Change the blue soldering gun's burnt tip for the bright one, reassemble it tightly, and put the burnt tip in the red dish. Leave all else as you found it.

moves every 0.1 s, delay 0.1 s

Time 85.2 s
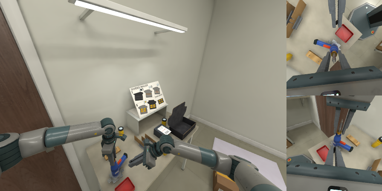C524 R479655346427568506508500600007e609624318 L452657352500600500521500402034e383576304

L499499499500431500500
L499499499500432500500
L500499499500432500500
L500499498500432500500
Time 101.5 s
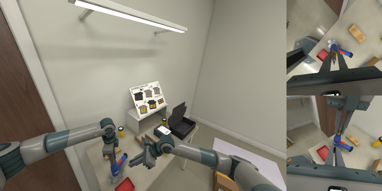C524 R479654346427568506508500600007e608624318 L452657352500600500494500600024e383584303

L499499499500554500500
L499499499500564500500
L499499499500567500500
L499499499500569500500
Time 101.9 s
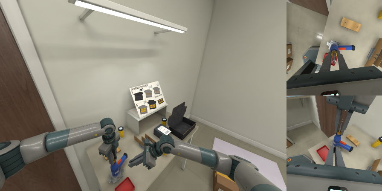C524 R479654346427568506508500600007e608624318 L452657352500600500554500584024e383582304

L499499499500569500500
L499499499500569500500
L499499499500568500500e501491502
L499499499500568500500
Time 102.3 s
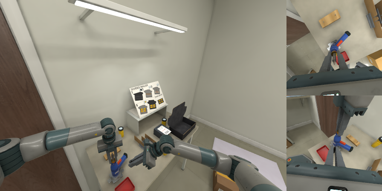C524 R479655346427568506508500600007e608624318 L452657352500600500598500517024e383579304

L500499499500569500500
L500499499500569500500
L500499499500569499500
L500499499500569499500
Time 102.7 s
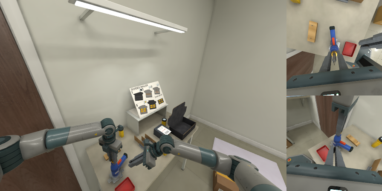C524 R479655346427568506508500600007e609624318 L452657352499600500579501439024e383577304

L500499499500568499500
L500500499500568500500
L500500499500568500500e502494502
L500500499500569500500
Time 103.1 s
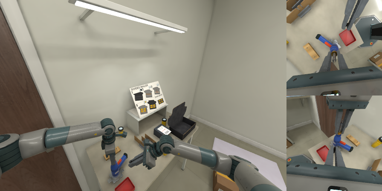C524 R479655346427568506508500600007e609624318 L452657352500600500509500400024e383575305

L500500499500569500500
L500500499500569500500
L500500498500569500500
L500500498500569500500
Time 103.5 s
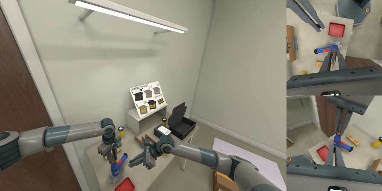C524 R479655346427568506508500600007e609624318 L452657352500600500432500426024e383573305

L500500498500569500500
L500500498500568500500
L500500498500568500500
L500500498500569500500e504495503
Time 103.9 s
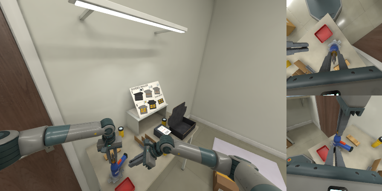C524 R479655346427568506508500600007e609624318 L452657352500600500400500500024e383572305

L500500498500557500500
L499500498500534500500
L499500498500514500500
hold
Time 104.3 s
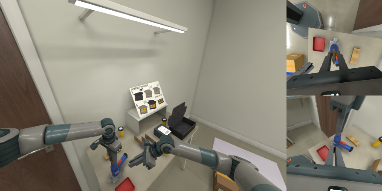C524 R479655346427568506508500600007e609624318 L452657352500600500416500555024e384571305

hold
hold
L500500498500500500510
hold
